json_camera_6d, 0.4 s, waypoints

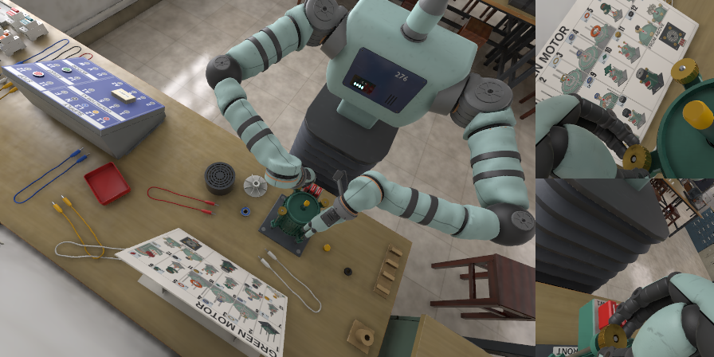R 93 20 776, -15 43 89, 92 -27 29, 18, tips 13 23 104, 20 54 105, 5 54 105. L 126 140 723, -15 43 89, 79 -49 37, 18, tips 12 -24 104, 19 -55 105, 5 -55 105. Base. Camera 1659, 15 -43 -89
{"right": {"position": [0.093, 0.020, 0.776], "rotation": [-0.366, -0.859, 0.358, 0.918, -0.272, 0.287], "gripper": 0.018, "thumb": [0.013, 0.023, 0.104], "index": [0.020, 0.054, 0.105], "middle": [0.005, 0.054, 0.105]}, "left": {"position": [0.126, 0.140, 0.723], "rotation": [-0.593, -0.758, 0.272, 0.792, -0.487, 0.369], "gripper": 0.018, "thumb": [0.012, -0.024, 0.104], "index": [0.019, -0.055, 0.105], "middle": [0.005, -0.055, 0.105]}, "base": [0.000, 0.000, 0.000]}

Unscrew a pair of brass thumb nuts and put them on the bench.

{"right": {"position": [0.093, 0.021, 0.777], "rotation": [0.160, -0.877, 0.453, 0.975, 0.212, 0.066], "gripper": 0.023, "thumb": [0.013, 0.021, 0.105], "index": [0.021, 0.056, 0.105], "middle": [0.005, 0.057, 0.105]}, "left": {"position": [0.126, 0.140, 0.724], "rotation": [-0.099, -0.899, 0.427, 0.986, -0.030, 0.165], "gripper": 0.023, "thumb": [0.012, -0.022, 0.105], "index": [0.020, -0.057, 0.105], "middle": [0.005, -0.057, 0.105]}, "base": [0.000, 0.000, 0.000]}
